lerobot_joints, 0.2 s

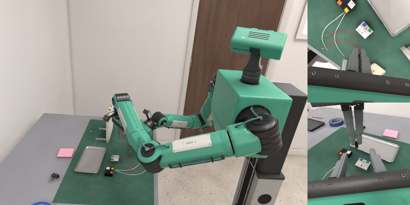R joints 0 31 -21 124 -154 37 -2, 558 -153 134, 81 50 -31, 55 -83 11, 48. L joints 66 -4 -68 72 -120 103 103, 592 -127 153, 0 0 -100, 58 -81 0, 4. Torso joints 736. Base. Camera 490 972 872, -4 -91 -42, -100 1 8
{"right_j1.pos": 0.1, "right_j2.pos": 31.2, "right_j3.pos": -20.9, "right_j4.pos": 123.6, "right_j5.pos": -153.9, "right_j6.pos": 36.9, "right_j7.pos": -1.9, "right_grip.pos": 44, "left_j1.pos": 66.3, "left_j2.pos": -3.9, "left_j3.pos": -68.4, "left_j4.pos": 72.0, "left_j5.pos": -120.3, "left_j6.pos": 102.8, "left_j7.pos": 103.4, "left_grip.pos": 3, "t1.pos": 736.3, "forward.pos": 0.0, "left.pos": 0.0, "turn_left.pos": 0.0}

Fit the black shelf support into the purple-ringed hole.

{"right_j1.pos": 1.6, "right_j2.pos": 30.3, "right_j3.pos": -21.5, "right_j4.pos": 122.7, "right_j5.pos": -154.1, "right_j6.pos": 37.4, "right_j7.pos": -2.1, "right_grip.pos": 44, "left_j1.pos": 66.2, "left_j2.pos": -3.8, "left_j3.pos": -68.4, "left_j4.pos": 72.3, "left_j5.pos": -120.3, "left_j6.pos": 102.7, "left_j7.pos": 103.7, "left_grip.pos": 0, "t1.pos": 736.3, "forward.pos": 0.0, "left.pos": 0.1, "turn_left.pos": 0.0}
